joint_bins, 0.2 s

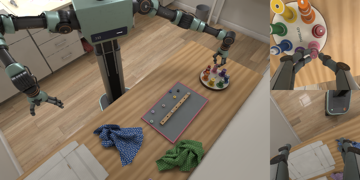R joints -19 111 111 -78 65 112, 415 -455 272, 0 0 -100, 0 100 0, 126, tips 0 -75 146, 12 74 147, -12 74 147. L joints 16 62 42 59 -81 -36, 356 748 105, 0 0 -100, -99 -10 0, 18, tips 0 17 146, 12 -19 146, -12 -16 146. Torso joints 808. Base. Camera 1041 -161 1056, -58 19 -80, 36 93 -3

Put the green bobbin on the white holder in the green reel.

128 128 128 128 128 128 255 128 128 128 128 128 128 128 128 128 126 130 131 130 127 130 49 128 130 128 128 125 128 128 126 128 128 128 128 128
